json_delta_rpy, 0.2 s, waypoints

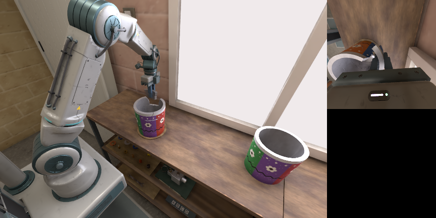R 549 54 155, -5 -2 -100, 99 10 -5, 13. Camera 35 -432 579, 63 50 -60, 61 -80 -2

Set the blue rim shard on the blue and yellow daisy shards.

{"arm": {"position": {"x": -3.8, "y": -25.3, "z": 6.9}, "rotation": {"roll": 1.0, "pitch": 0.3, "yaw": 11.5}, "grip": 0.00}}
